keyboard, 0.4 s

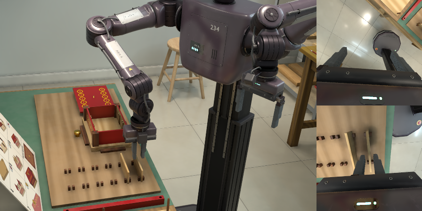R -10 1013 1454, 0 100 0, 96 0 29, 20. L 323 679 1202, 0 100 0, -74 0 68, 110. Base. Camera 1103, 3 48 87, 100 -6 0

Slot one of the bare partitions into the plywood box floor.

R> f7 e1
